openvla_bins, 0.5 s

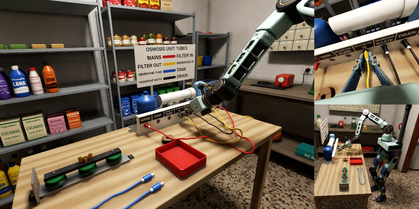R 141 54 859, -42 39 82, 83 -20 52, 14. Camera 379, -4 -95 -30

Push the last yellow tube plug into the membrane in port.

122 125 136 132 127 129 0
